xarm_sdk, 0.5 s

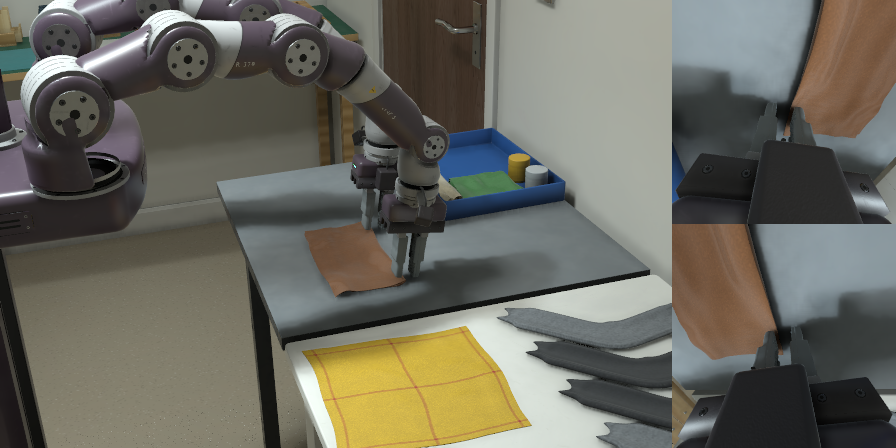R 546 -100 21, -15 0 -99, 99 0 -15, 19. L 548 87 21, -14 0 -99, -99 1 14, 19. Base. Camera 127 -1410 766, 20 88 -43, 97 -25 -5
right.set_servo_cartesian([546.2, -99.8, 20.5, -171.6, -0.2, 90.2])
right.set_gripper_position(168)
left.set_servo_cartesian([548.2, 87.1, 20.6, 171.9, -0.2, -90.3])
left.set_gripper_position(176)
base.move(0.0, 0.0, 0.0)

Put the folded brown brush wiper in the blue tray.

right.set_servo_cartesian([558.1, -100.0, 35.3, -176.0, -0.6, 90.2])
left.set_servo_cartesian([559.5, 87.5, 35.5, 176.4, -0.4, -90.3])
base.move(0.1, 0.0, 0.0)
